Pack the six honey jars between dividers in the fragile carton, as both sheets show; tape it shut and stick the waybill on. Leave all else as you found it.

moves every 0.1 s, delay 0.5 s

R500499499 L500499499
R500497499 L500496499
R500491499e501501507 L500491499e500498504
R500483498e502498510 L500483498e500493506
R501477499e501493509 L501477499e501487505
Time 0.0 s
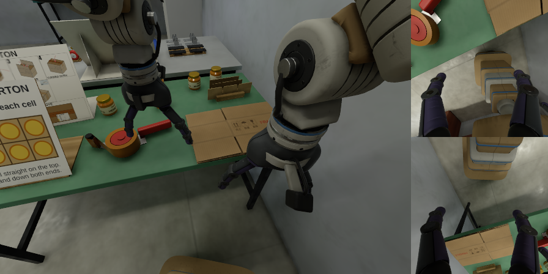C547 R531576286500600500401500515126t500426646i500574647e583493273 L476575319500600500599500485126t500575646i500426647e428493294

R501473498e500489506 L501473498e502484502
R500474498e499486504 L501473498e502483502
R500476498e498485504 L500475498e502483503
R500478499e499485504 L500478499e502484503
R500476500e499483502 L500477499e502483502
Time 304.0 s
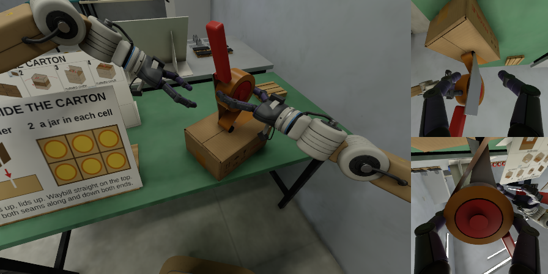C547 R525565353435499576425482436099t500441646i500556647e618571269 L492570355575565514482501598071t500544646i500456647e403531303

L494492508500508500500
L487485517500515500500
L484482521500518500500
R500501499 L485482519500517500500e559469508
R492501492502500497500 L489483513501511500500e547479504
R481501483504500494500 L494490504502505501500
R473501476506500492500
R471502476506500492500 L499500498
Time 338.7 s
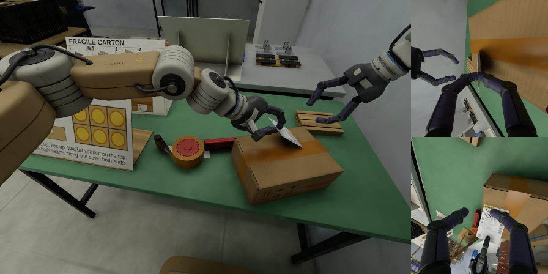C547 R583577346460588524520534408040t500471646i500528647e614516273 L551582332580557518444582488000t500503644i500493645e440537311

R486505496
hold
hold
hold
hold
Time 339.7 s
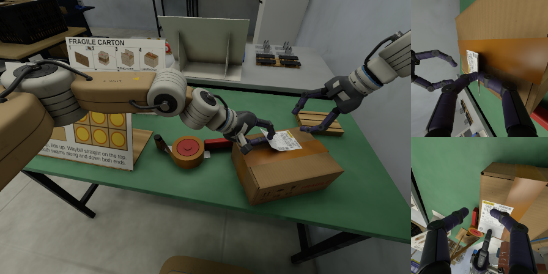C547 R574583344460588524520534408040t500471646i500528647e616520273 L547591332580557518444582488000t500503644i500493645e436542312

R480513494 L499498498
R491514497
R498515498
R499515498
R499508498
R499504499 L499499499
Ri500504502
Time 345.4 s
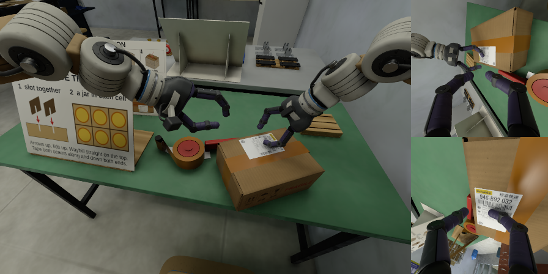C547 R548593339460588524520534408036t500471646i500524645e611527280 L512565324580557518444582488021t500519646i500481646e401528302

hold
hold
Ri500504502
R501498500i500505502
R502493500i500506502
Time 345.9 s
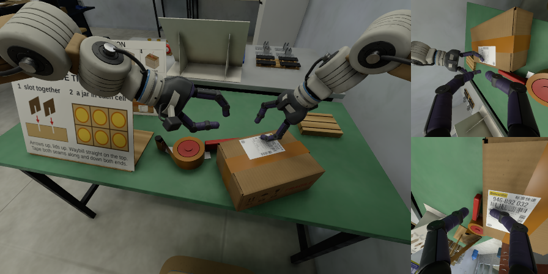C547 R547593345460588524520534408038t500471646i500526646e606526282 L512565324580557518444582488021t500519646i500481646e401528302

R515491502
R531493505i500503500
R528501504i500499500
R514510501
R503510499
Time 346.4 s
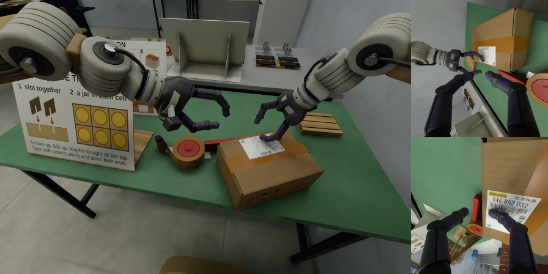C547 R547593345460588524520534408037t500471646i500525646e605526283 L512565324580557518444582488021t500519646i500481646e401528302

R500505499
Ri500502501
Ri500503501
R500498500i500504502
R500493500i500505502
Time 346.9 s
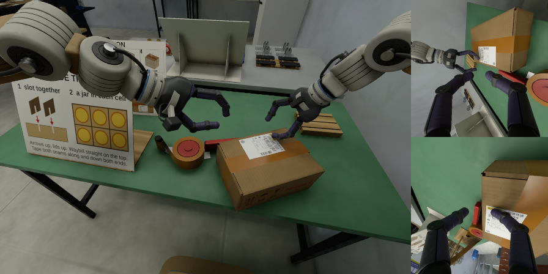C547 R556592347459588524520534408040t500471646i500528646e609526280 L512565324580557518444582488021t500519646i500481646e401528302

R500492499i500505502
R499494498
Ri500499500
hold
Ri500498499
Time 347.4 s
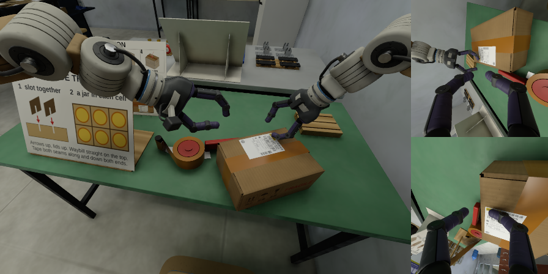C547 R557593347460588524520534408037t500471646i500525646e609526281 L512565324580557518444582488021t500519646i500481646e401528302

hold
hold
R501499499 L501499499
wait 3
R518497502
R533498505
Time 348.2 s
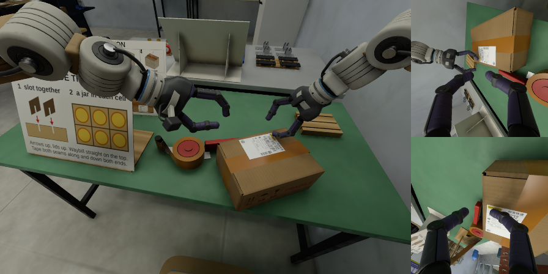C547 R557591347460588524520534408040t500471646i500528647e609525280 L512565324580557518444582488021t500519646i500481646e401528302

R527504504
R511510501
R501508499
hold
Ri500503502
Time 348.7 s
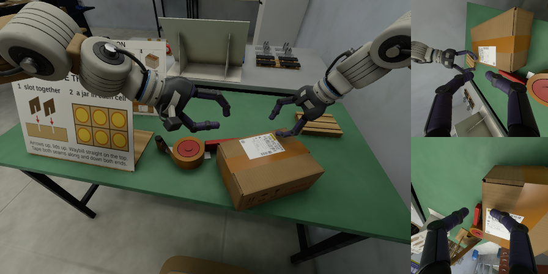C547 R562591348460588524520534408040t500471646i500528647e609525280 L512565324580557518444582488021t500519646i500481646e402528302

Ri500504502
R500497500
R500492496i500505502
R504491476
R508494458i500501500
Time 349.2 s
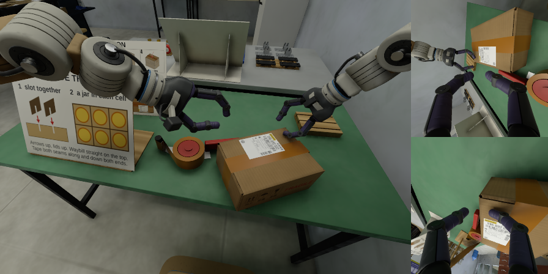C547 R566593349460588524520534408037t500471646i500525645e611526280 L512565324580557518444582488021t500519646i500481646e401528302

R508502465i500499500
R503510485
R499509498
hold
hold
R500502500
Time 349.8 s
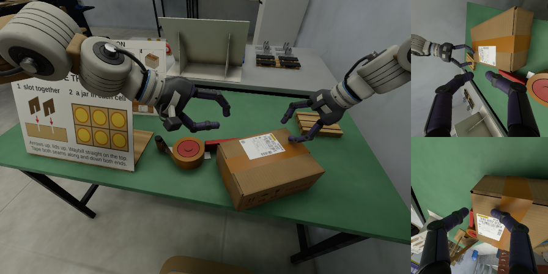C547 R568591340460588524520534408042t500471646i500530647e619526273 L512565323580557518444582488021t500519646i500481646e401528302

R500497500i500504502
R497492499
R481491496i500504501
R467494492i500501500
R473503492i500499500
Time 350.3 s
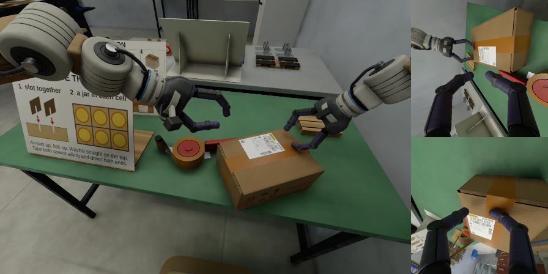C547 R569593337460588524520534408038t500471646i500526646e622527272 L512565324580557518444582488021t500519646i500481646e402528303

R489509496
R499508499
Ri500501500
R501504500
R501502500i500503501
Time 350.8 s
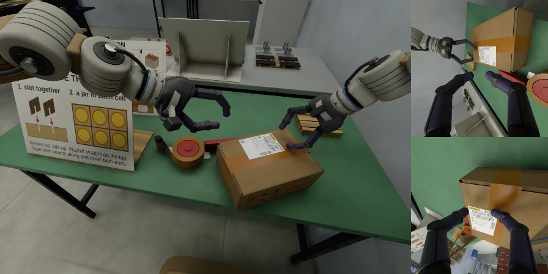C547 R564591336460588524520534408041t500471646i500529647e619526273 L512565324580557518444582488021t500519646i500481646e401528302

R501497500i500504502
R498492499i500505502
R483491495i500505502
R468494492i500502500
R474503493i500499500
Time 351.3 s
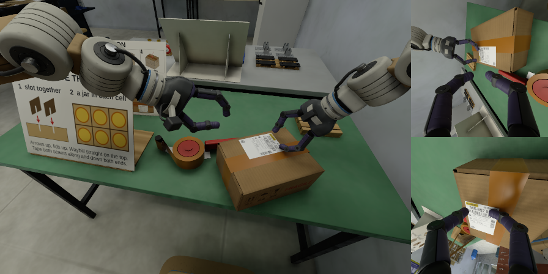C547 R559593335460588524520534408037t500471646i500525645e619528274 L512565324580557518444582488021t500519646i500481646e402528303

R489509497i500498499
R499508498
hold
R501503500
R501501500i500504502
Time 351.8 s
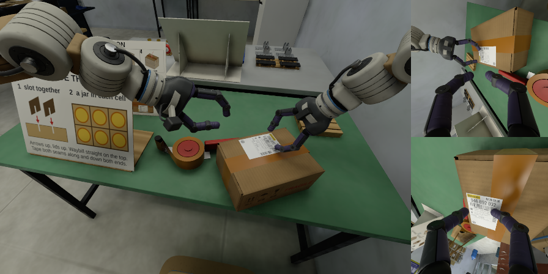C547 R555591334460588524520534408042t500471646i500530647e616527276 L512565324580557518444582488021t500519646i500481646e401528302

R501497500
R501492500i500505503
R501492499i500505502
Ri500502501
Ri500499499
R500498499
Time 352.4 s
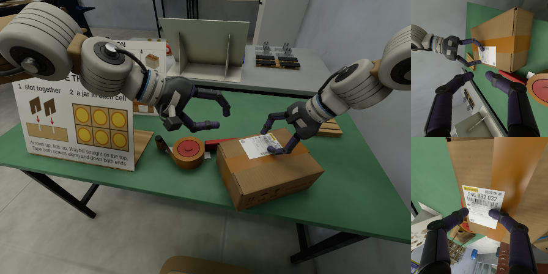C547 R550593333460588524520534408037t500471646i500525645e615528277 L512565324580557518444582488021t500519646i500481646e402528302

hold
hold
R487498497e492497505
R474498494e485496509
R468497493
R470498493
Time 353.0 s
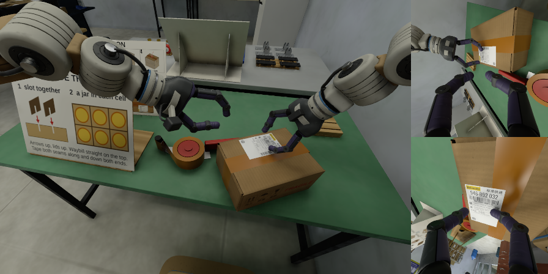C547 R550591333460588524520534408040t500471646i500528647e615527276 L512565324580557518444582488021t500519646i500481646e401528302

R481504495
R493511497
R499509499
R501504499
hold
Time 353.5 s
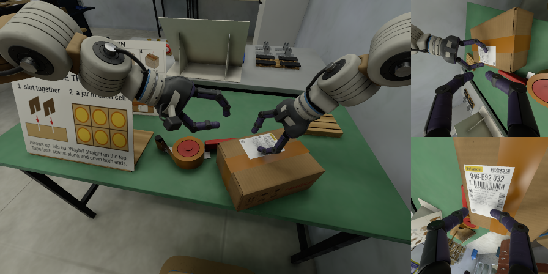C547 R542591332460588524520534408040t500471646i500528647e611525279 L512565324580557518444582488021t500519646i500481646e401528302

R501502500i500503502
R501496500i500504502
R500491502
R497491510i500504502
R495495517i500501500
R496503515i500499500
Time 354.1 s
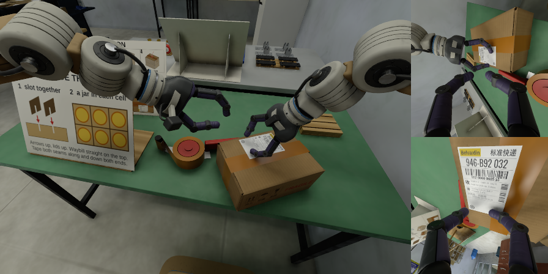C547 R537593331460588524520534408037t500471646i500525645e608527281 L512565324580557518444582488021t500519646i500481646e402528302

R498510506i500498499
R500508499
hold
hold
Ri500504502
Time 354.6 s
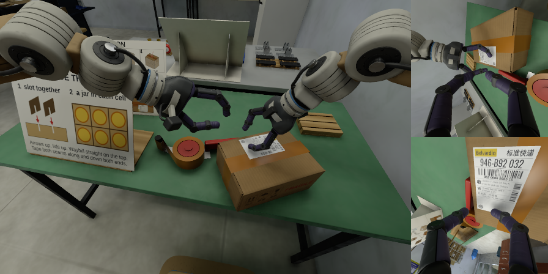C547 R536591336460588524520534408041t500471646i500529647e605525282 L512565324580557518444582488021t500519646i500481646e402528302

R501496500i500505502
R500491502i500506503
R497490510
R495495517i500501500
R496504513i500498499
R498510505
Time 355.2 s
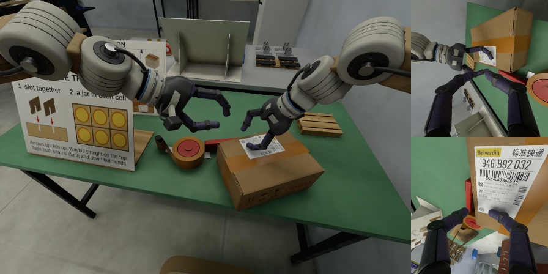C547 R535593336460588524520534408037t500471646i500525645e604527283 L512565324580557518444582488021t500519646i500481646e402528302

R500508499
hold
Ri500503501
R501502500i500504502
R501496500i500505502
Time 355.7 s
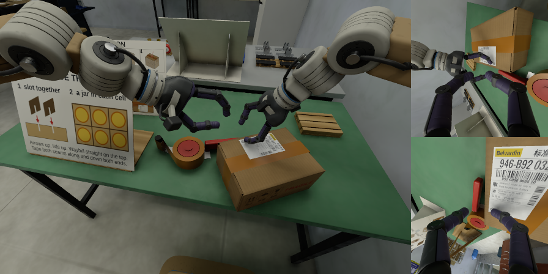C547 R534591342460588524520534408041t500471646i500529647e599526285 L512565324580557518444582488021t500519646i500481646e402528302

R501489500
R502480499i500505502
R505471499i500501500
R511465499i500499500
R517461500i500498499
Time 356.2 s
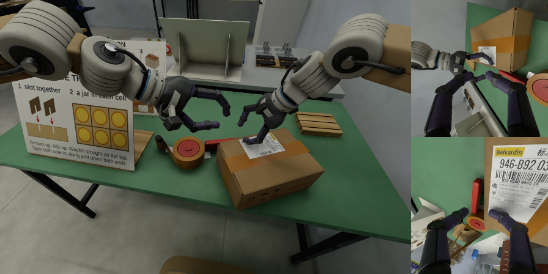C547 R534593342460588524520534408037t500471646i500525645e599527285 L512565324580557518444582488021t500519646i500481646e402528302

R522460500
R524459500
R525459500
R523461500e495474489
R513476499e494482493
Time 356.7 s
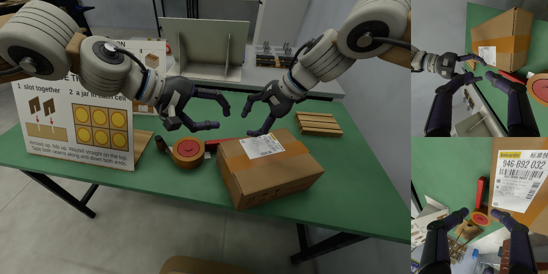C547 R535584342460588524520534408042t500471646i500530647e599520283 L512565324580557518444582488021t500519646i500481646e402528302

R505489499
hold
hold
hold
hold
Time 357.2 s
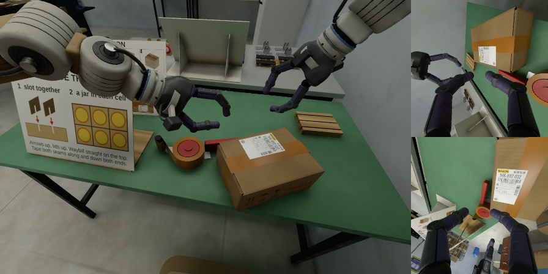C547 R547562343459588524520534408040t500471646i500528647e601509278 L512565324580557518444582488021t500519646i500481646e401528302

R504494491t500488500i500512500 L498492496t500513500i500487500
R508489485t500485500i500515500e511491489 L495485494t500519500i500480500
R510487481 L494481492t500517500
R509487481 L494481492i500490500
R509487482 L494482493
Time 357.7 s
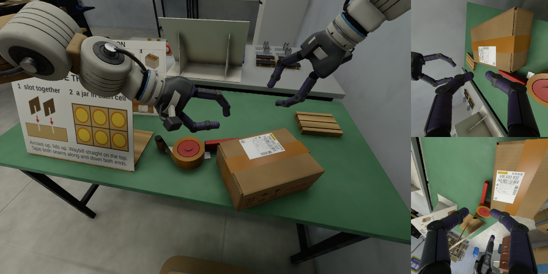C547 R549560343460588524520534408040t500471646i500528647e600506277 L512565324580557518444582488021t500519646i500481646e401528302

R509487483e509492488 L494482493
R509487482e509490486 L494482493
R509487482e508491487 L494482493
R509487482e508493488 L494482492
R508488483e507493488 L495483493
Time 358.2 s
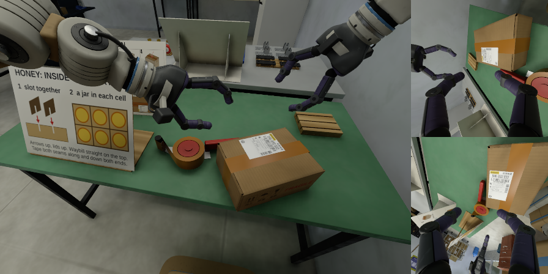C547 R553555336460588525520535408069t500457646i500542647e606503272 L509558321580557518444582488058t500538646i500463646e399525300

R505492488e503495492 L497489495
hold
R500499499
hold
hold
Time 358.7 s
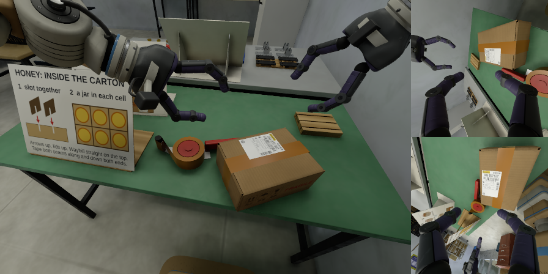C547 R557549328460588525520535408069t500457646i500543647e612499264 L506549318580557518444582488059t500538646i500463646e397520297

hold
hold
hold
hold
hold
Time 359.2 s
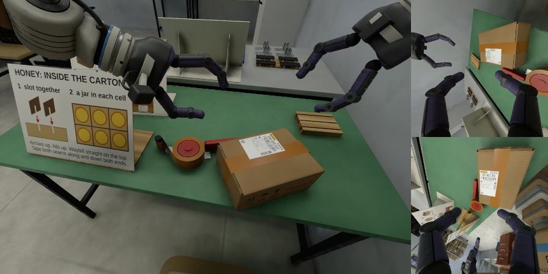C547 R558547326460588524520534408069t500457646i500543647e613498262 L506548317580557518444582488059t500538646i500463646e396519296

hold
hold
hold
hold
hold
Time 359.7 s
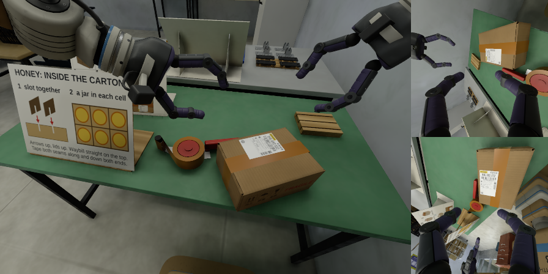C547 R558547326460588524520534408069t500457646i500543647e613498262 L506548317580557518444582488059t500538646i500463646e396519296

hold
hold
hold
hold
hold
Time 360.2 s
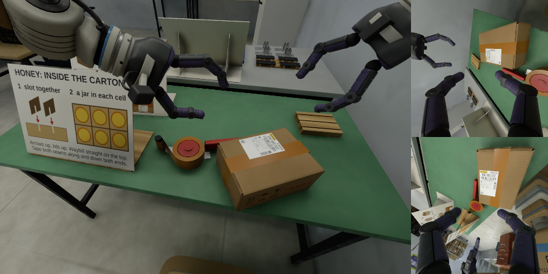C547 R558547326460588524520534408069t500457646i500543647e613498262 L506548317580557518444582488059t500538646i500463646e396519296

done
